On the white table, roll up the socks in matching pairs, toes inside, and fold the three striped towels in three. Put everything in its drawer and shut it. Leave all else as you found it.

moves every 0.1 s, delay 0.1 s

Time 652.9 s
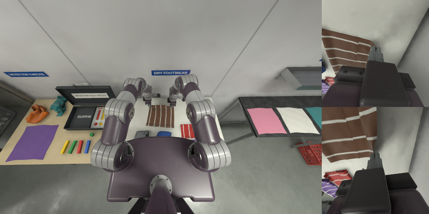C560 R522715376500600500502500600003e527595341 L469715381500600500507500600003e462600340 E500560

R499486480504501501500 L499485479503500499500
R499490479504501501500 L499489479503501499500
R499495479504501501500 L499494479504501499500
R499497479504501501500 L499496479505500499500
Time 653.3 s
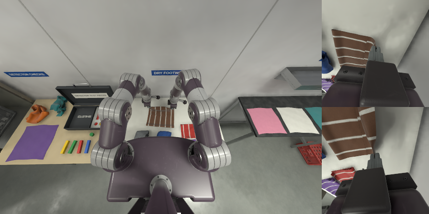C560 R521710368499600506504494600003e527587339 L468710373501600505507494600003e462591337 E500560

R499498478505501501500 L499498479505500499500
R500499477505501502500 L499498478505501499500
R499499477505501502500 L498499478505501499500
R499499478505501502500 L498499479505500499500
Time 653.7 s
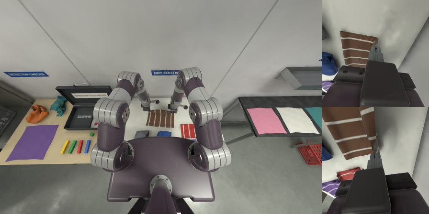C560 R521710359497599513505487599003e525584336 L468709364503599513508487599003e462586333 E500560

R499501480505501502500 L499501480505500499500
R499504481505501501500 L500503481504500499500
R499507482504501501500 L500507482504501499500
R500509482504501502500 L499510483505501499500
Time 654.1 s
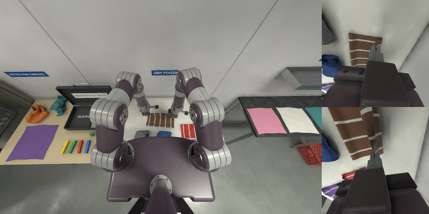C560 R520711351495598520507480598003e524586335 L467710357504598520508480598003e462586331 E500560

R500511483505501502500 L499511483505500499500
R500512483505501502500 L499511484505500498500
R499512484505501502500 L499512484505500498500
R499513484504501502500 L499513484504500499500
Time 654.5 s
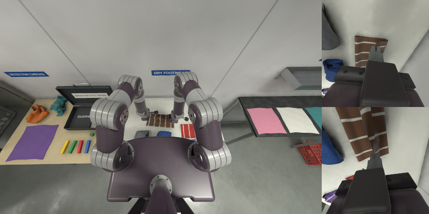C560 R520716344493596527509474596003e522592335 L467715350506596527508473596003e463592330 E500560

R500515485504501502500 L499515485504501499500
R500515487505500502500 L499515487505501499500
R500510491503500502500 L499509491503500499500
L500503496
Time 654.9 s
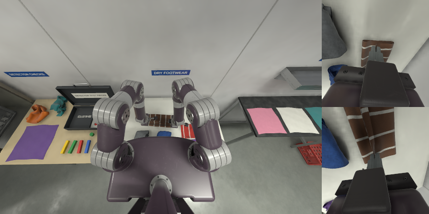C560 R520722339490594532511469594003e521601334 L466722344508594532508467594003e463599330 E500560

hold
R500499499 L500499499
hold
L500499499
L500499499501500500500
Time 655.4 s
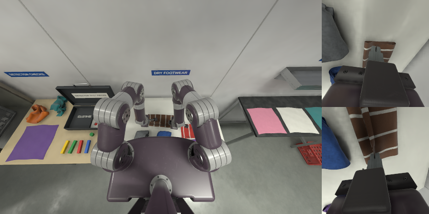C560 R519722339490594532511469594003e521601334 L466722344508594533508467594003e463599330 E500560

R500500498503500501500 L500500498504500499500
R500502496508500502510 L500502496508500498509
R500503496509500502508 L500503496508500498500
R500501497505500501512 L500501497505500499515
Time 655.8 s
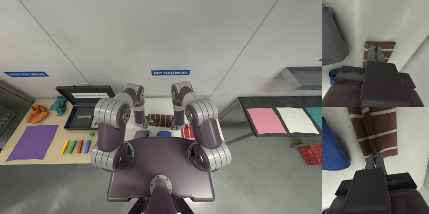C560 R519723338488591540512462592011e520605334 L466723343510591540507459591012e463602329 E500560

R500499498502500501500
R500499498501500501509 L500499498501500500500
R501498495501500501500 L500499495501500499500
R501498490501500501500 L500498489501500499504
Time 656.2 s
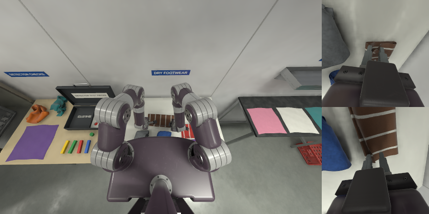C560 R519723337487590542512460591024e520606333 L466723343511590542507457590022e463603329 E500560

R500497486501500501500 L500497485501500499500
R500497484501500501505 L500496484501500499503
R500494487 L500494487
R500491491498499500500 L500491492498500500500
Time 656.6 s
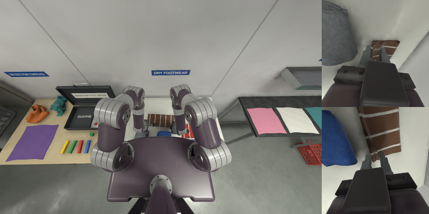C560 R520722331486589543513459590029e519607332 L466721337512589543506456589029e464603328 E500560

R500486495497499499500 L500486495497500501500
R500481496496500499505 L500481497496500501505
R500476497496500499500 L501476497496500501500
R500472498496500499500 L500472498496500501500
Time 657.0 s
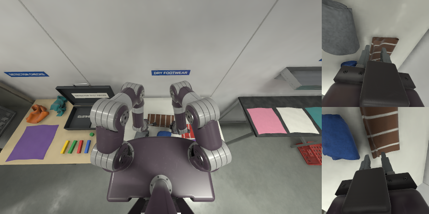C560 R519714330486592538512464592034e519597331 L466714335511592539507461592034e464593326 E500560

R500477498497500499500 L500477499497500501500
L500489499
hold
L500500500
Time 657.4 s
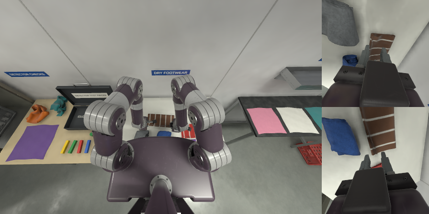C560 R519708330487593535511466593034e519590331 L466708335510593536507463593034e464586326 E500560

R500499500 L500499500
hold
hold
R500499498
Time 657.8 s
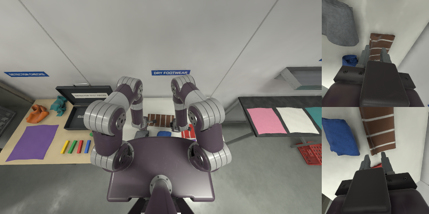C560 R519708330487593535511466593034e519590330 L466708335510593536507463593034e464586325 E500560

L500499499
hold
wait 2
R500499499 B496498500
B489495500
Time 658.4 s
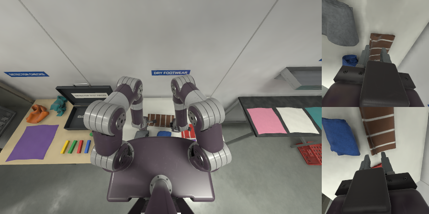C560 R519708329487593535511466593034e519590330 L466708335510593536507463593034e464586325 E500560

B482492500
B475489500
L502498496 B468486500
B461483500
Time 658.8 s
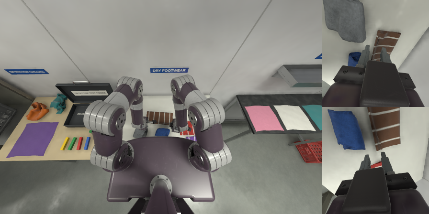C560 R520708329487593535511466593034e519589329 L466708334510593536507463593034e464586324 E500560

B456481500
B451478501
B446476501
B441474500
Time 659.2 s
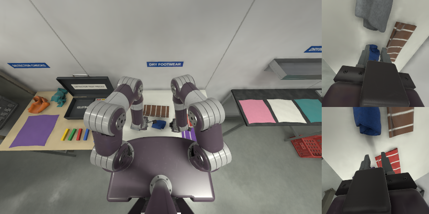C560 R520708329487593535511466593034e519589329 L466708335510593536507463593034e464586324 E500560

B438473500
B436472500
B433471500
B432470500
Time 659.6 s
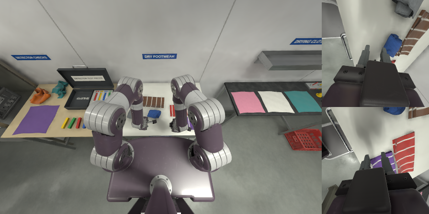C560 R519708329487593535511466593034e519589330 L466708335510593536507463593034e464586325 E500560

B433470501
B433470501
B434471500
B436472500
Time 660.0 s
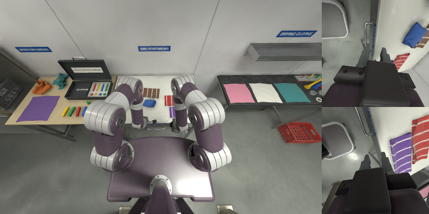C560 R519708330487593535511466593034e519589330 L466708335510593536507463593034e464586325 E500560

B440474500
B443475501
B448477501
B453479500
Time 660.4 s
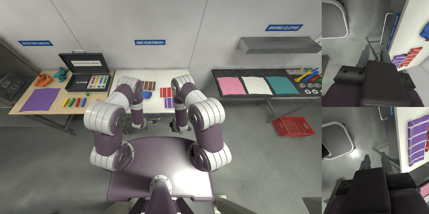C560 R519708330487593535511466593034e519589331 L466708336510593536507463593034e464586326 E500560

B458482500
B464484500
B471487500
B478490500
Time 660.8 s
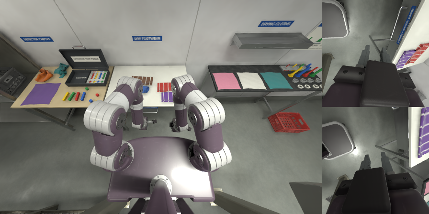C560 R519708330487593535511466593034e519589332 L466707336510593536507463593034e463586326 E500560

B485493500
B492496500
hold
hold
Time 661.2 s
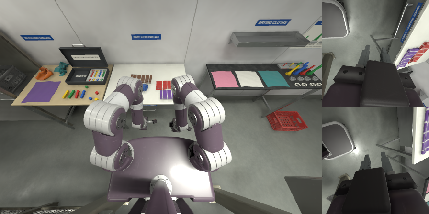C560 R519708330487593535511466593034e519589331 L466708336510593536507463593034e463586326 E500560

hold
hold
hold
L500501501501500500500
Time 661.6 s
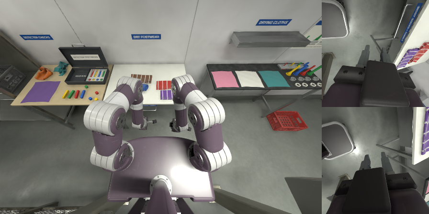C560 R519708330487593535511466593034e519589330 L466708335510593536507463593034e464586325 E500560

L496513517503499500500
L492525533506498501500
L491531540508498501500
L491530540509498501500
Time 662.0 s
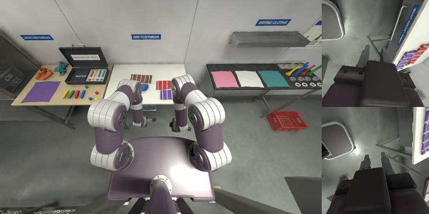C560 R519708330487593535511466593034e519589330 L464717347508590543506457590034e461596329 E500560

L491528537509498501500
L492526535508497501500
L493525534509497501500
L493525532509498501500
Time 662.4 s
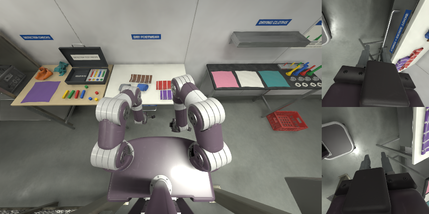C560 R519708330487593535511466593034e519589330 L460729362506585553503447585034e458611332 E500560

L494523530509498501500
L495522528508497501497
L496521525508497501500
L497520524509498501500
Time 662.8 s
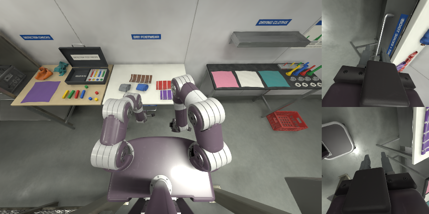C560 R519708329487593535511466593034e519589330 L458739375503578563501437578031e456626332 E500560

L498518522509498501500
L499517520508498501500
L499516518505499501500
L500515516
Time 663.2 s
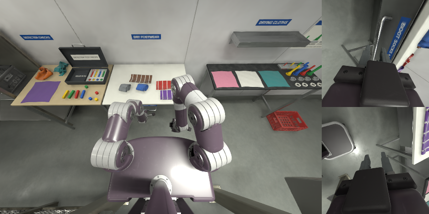C560 R519708329487593535511466593034e519589330 L457747384500571570500430571031e456639330 E500560

L500513515
L500512513
L500511511
L501510509
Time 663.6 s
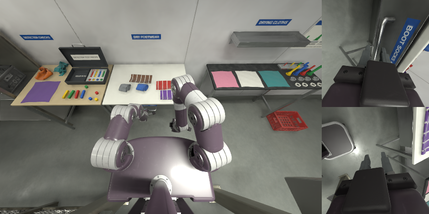C560 R519708329487593535511466593034e519589330 L457753390500571571500429571031e455646329 E500560

L501505505
hold
hold
hold
L500498501500500500485
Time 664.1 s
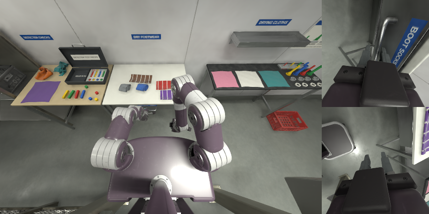C560 R519708329487593535511466593034e519590330 L457755392500571571500429571031e455649328 E500560

L500497502500500500478
hold
hold
L500500500501500500500
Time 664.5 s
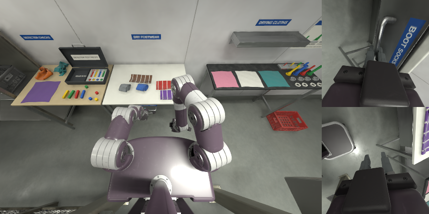C560 R519708330487593535511466593034e519590330 L457754392500571570500430571012e455648329 E500560

L500500500501500500497
L500500500500500500497
L500500500500500500497
L500500500500500500497
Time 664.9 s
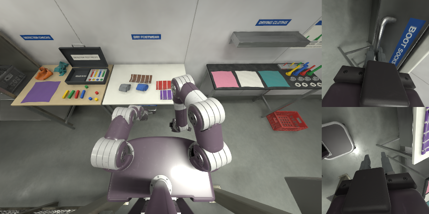C560 R519708330487593535511466593034e519590330 L457754392500571571499429571012e455648329 E500560

L500500500500500500494
L500500500500501500494
L500500500500501500494
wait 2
L500500495
L500500490
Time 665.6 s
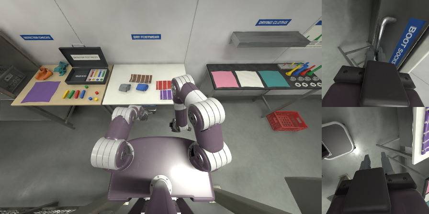C560 R519708330487593535511466593034e519589330 L457754392500570571499429570012e455648329 E500560

L500500484
L500500481
R500499498 L500500477
L500500476
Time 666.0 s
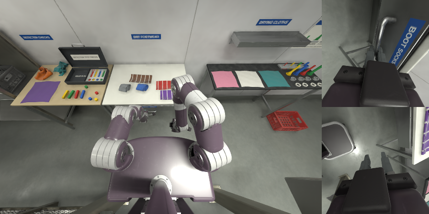C560 R519708329487593535511466593034e519589329 L457754385500570571499429570012e456646327 E500560

L500500474
L500500473
L500500470
L500500469
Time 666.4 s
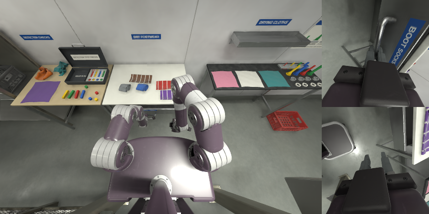C560 R519708329487593535511466593034e519589330 L457754374500570571499429570012e457645325 E500560

L500500467
L500500467
L500500466
L500500466
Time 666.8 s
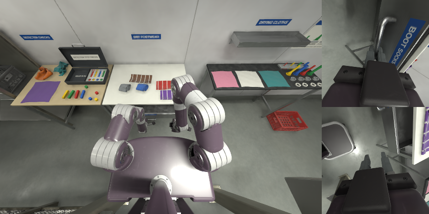C560 R519708329487593535511466593034e519589330 L457754361500570571499429570012e459645322 E500560

L500500466
L500500466
L500500466
L500500467
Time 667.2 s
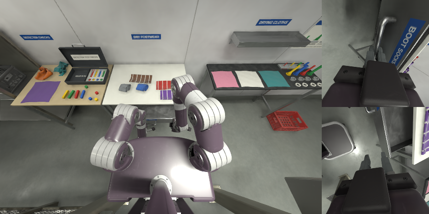C560 R519708329487593535511466593034e519590330 L458754348500570571499429570012e462647318 E500560

L499500468
L499500470
L499500472
L499500474
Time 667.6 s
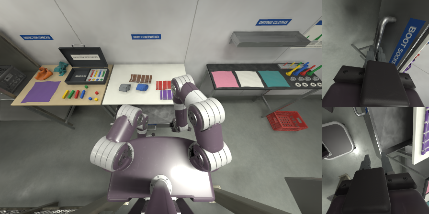C560 R519708329487593535511466593034e519590330 L457754336500570571499429570012e466649313 E500560

L499500476
L499500479
L499500486
hold
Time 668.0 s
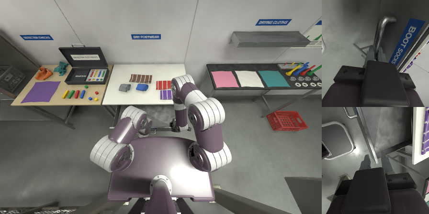C560 R519708330487593535511466593034e519590330 L457754328500570571499429570012e470650309 E500560

hold
hold
hold
Le502502506
Le503504509
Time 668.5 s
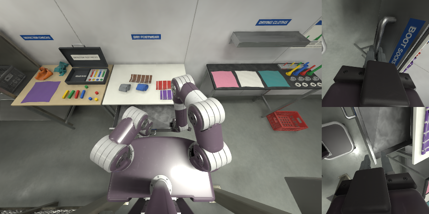C560 R519708330487593535511466593034e519590330 L457754328500570571499429570012e470650309 E500560

L499500496
L499500493
L499500491
L499500489
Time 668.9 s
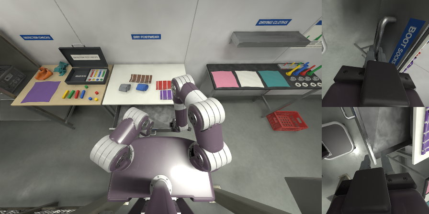C560 R519708330487593535511466593034e519590330 L458754326500570571499429570012e472651308 E500560

L499500489
L499500490
L499500492
Le507505504
